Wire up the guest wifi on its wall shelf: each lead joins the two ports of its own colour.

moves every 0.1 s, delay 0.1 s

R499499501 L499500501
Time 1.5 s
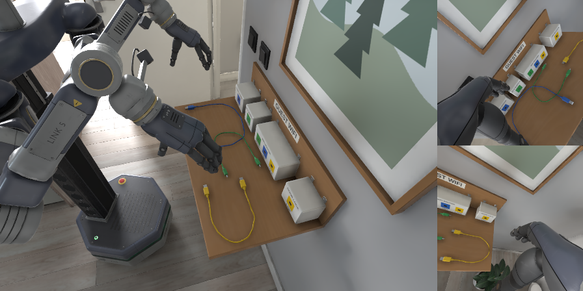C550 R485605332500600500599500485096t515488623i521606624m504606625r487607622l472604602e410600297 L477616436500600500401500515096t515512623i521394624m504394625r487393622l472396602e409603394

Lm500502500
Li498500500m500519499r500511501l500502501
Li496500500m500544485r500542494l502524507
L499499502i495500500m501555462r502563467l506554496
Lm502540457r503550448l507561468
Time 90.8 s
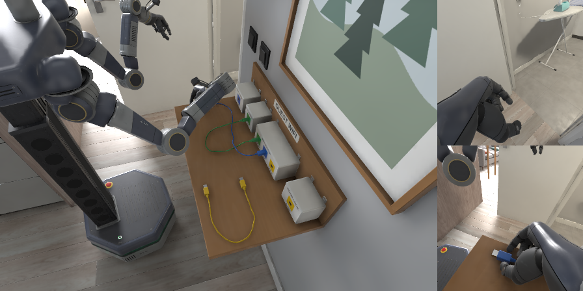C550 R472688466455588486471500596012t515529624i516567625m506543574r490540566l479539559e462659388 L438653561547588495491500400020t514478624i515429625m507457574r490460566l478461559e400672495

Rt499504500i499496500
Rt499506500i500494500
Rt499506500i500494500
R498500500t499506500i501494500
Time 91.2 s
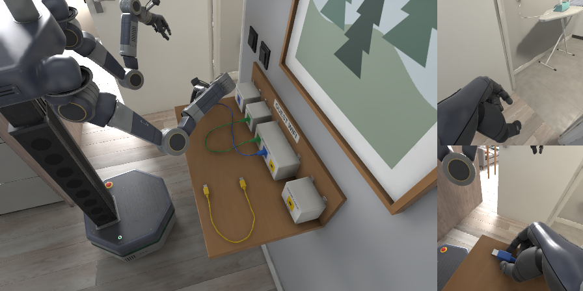C550 R472688466455588486471500596007t516531625i515562626m506543574r490540566l478539560e462659388 L438653561547588495491500400020t514478624i515429625m507457574r490460566l478461559e400672495

R498498500t499507499
R499494500500502500500t500509497i501492498m500500499r500500499l500500499
R501489499500504500500t501514495i502486495m500500497r500500497l501500497
R501488498500509500500t501510497i502488496
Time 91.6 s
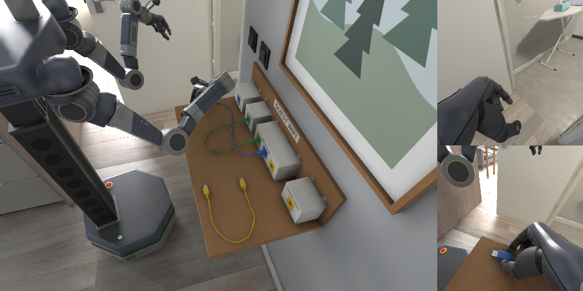C550 R472686466455588487473500596003t515534625i515561626m506543574r490540566l478539559e462659388 L438653561547588495491500400020t514478624i515429625m507457574r490460566l478461559e400672495

R501489498500514500500t501509497i502489496m500500497r500500497l501501497
R501490498500518500500m500500497r500500497l501500497
R501490498500519500500t501510497i501491497m500500497r500500497l500500498
R501490498500518500500m500500497r500500497l500500498e491509486
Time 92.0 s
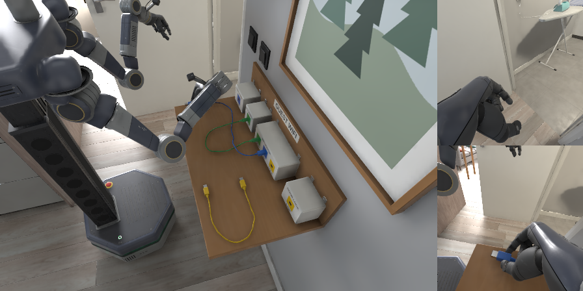C550 R473682466453588497495500600003t515533625i516559626m507544570r490540562l479540555e459662383 L438653561547588495491500400020t514478624i515429625m507457574r490460566l478461559e400672495

R502491498500518500500e491508487
R503492498500518500500m500500497r500501497l500501498e490508489
R503492498500518500500
R504492498500519500500t502511497m500500497r500501498l500501498
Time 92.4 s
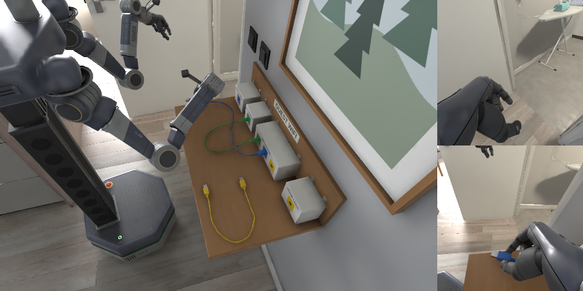C550 R474678466454588510522500598004t515533625i516560626m507544566r490541558l479540553e455666378 L438653561547588495491500400020t514478624i515429625m507457574r490460566l478461559e400672495

R506493498500519499500
R506494498500518499500m500501498r499501498
R507495498500518500500
R507496499500518500500
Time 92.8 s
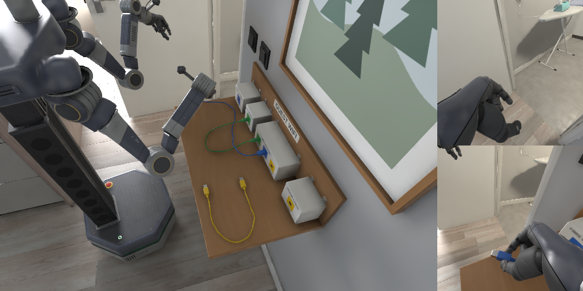C550 R477675466459588523548500587004t516533625i516560626m507544564r490542557l478541552e450669375 L438653561547588495491500400020t514478624i515429625m507457574r490460566l478461559e400672495

R507497499500518500500
R507497498500518500500
R507497498500519500500
R507498498500519500500
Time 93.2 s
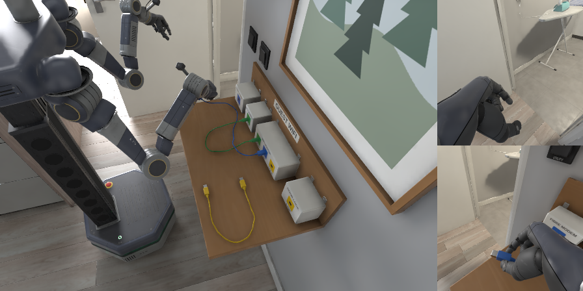C550 R481674466466588533571500571004t516533625i516560626m507545563r490542556l478541551e445672375 L438653561547588495491500400020t514478624i515429625m507457574r490460566l478461559e400672495

R507499499500518500500e495504501
R507499499500518499500e497503502
R507499499500518499500e496503504
R507499499500518500500
